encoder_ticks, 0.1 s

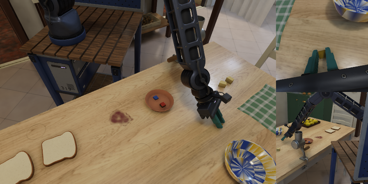R joints -80 54 -20 96 -46 -17 -124, 511 751 17, 25 63 -73, 93 -37 0, 19. Camera 939 499 604, -65 -13 -75, -21 98 2
1138,2662,1816,3137,1524,1854,636,19

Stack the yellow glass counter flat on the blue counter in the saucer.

1140,2650,1819,3145,1518,1857,637,11
